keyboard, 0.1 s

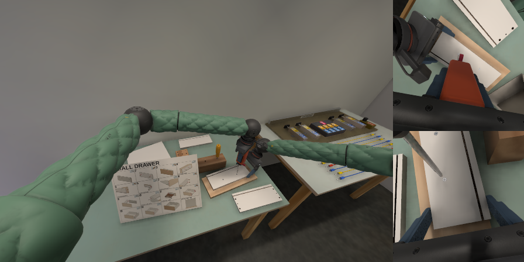R 303 764 551, -46 87 -19, -37 0 93, 100. L 252 604 515, 0 100 0, -71 0 -71, 42. Base. Camera 800, 0 63 78, 100 0 0

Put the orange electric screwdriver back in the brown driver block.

R> z10 L> a9 r11 w3 e2 x10
